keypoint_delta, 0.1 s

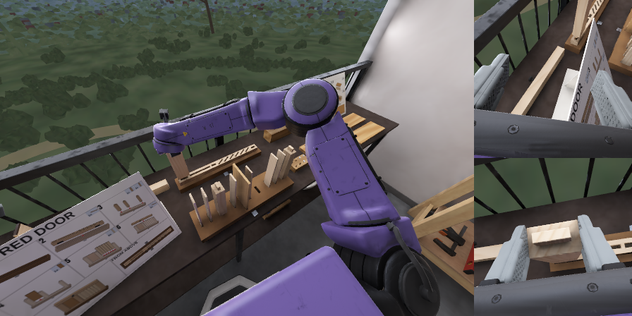R -255 418 449, -38 71 60, 85 0 53, 55. L -538 304 166, 43 49 76, 82 15 -56, 94. Base. Camera 1482, 0 73 68, 100 0 0

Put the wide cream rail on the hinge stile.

R500502500508500505491500495 L500500500 B500500500
